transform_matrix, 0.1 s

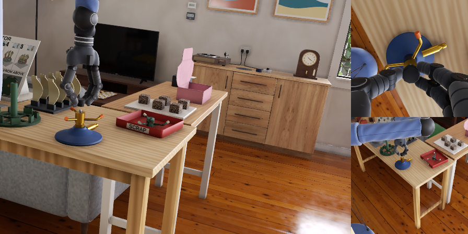R 422 -663 140, 1 0 -100, 7 -100 0, 20, tips 0 -22 176, 15 21 178, -15 21 177. Base. Camera -625 -102 431, 70 -67 -26, -66 -74 12
matrix: 0.998 0.069 0.005 0.422 0.069 -0.998 0.001 -0.663 0.005 -0.001 -1.000 0.140; gripper: 0.020; thumb: 0.000 -0.022 0.176; index: 0.015 0.021 0.178; middle: -0.015 0.021 0.177
base: 0.000 0.000 0.000

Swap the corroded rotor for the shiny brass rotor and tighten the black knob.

matrix: 0.997 0.075 0.001 0.420 0.075 -0.997 0.007 -0.662 0.002 -0.007 -1.000 0.137; gripper: 0.006; thumb: 0.000 -0.010 0.172; index: 0.015 0.011 0.174; middle: -0.015 0.012 0.175
